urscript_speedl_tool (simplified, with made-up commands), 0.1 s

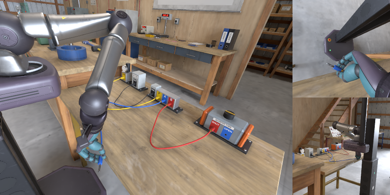R -132 454 329, 46 88 7, -88 47 -2, 9, tips 15 33 124, 24 57 126, 6 56 125, -10 41 58, -22 40 53. Base. Camera 460, 4 49 87, 100 -9 0

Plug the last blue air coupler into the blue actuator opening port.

speedl(in_tool([-0.004, -0.040, -0.059, -0.01, -0.02, -0.04]), a=5)
rq_move(255)
set_thumb([0.000, 0.000, 0.000])
set_index([0.000, 0.000, 0.000])
set_middle([0.000, 0.000, 0.000])
set_ring([0.001, 0.005, -0.009])
set_little([-0.002, 0.006, -0.009])
set_base([0.000, 0.000, 0.00])
